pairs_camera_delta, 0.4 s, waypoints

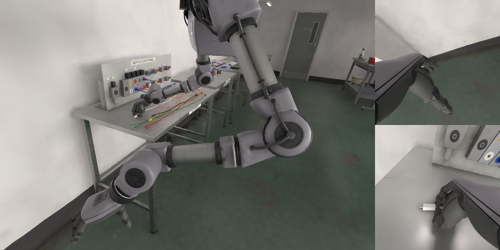R -334 -53 1290, -25 96 16, -74 -29 60, 0, tips 15 35 107, 21 52 109, 5 43 69, -11 40 61, -27 38 56. L -216 264 519, -6 89 44, 100 2 8, 96, tips 15 12 123, 26 -105 124, 5 -106 125, -16 -106 122, -40 -102 103. Base. Camera 542, 5 -89 -45

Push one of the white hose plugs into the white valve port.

R: position x=+3 y=-31 z=-10 rotation rx=-1.5 ry=+18.1 rz=+10.6 thumb thumb_x=+2 thumb_y=+6 thumb_z=-2 index index_x=+0 index_y=-7 index_z=-4 middle middle_x=+0 middle_y=+0 middle_z=-5 ring ring_x=+0 ring_y=+1 ring_z=-4 little little_x=+0 little_y=+1 little_z=-3 | L: position x=+0 y=+0 z=+0
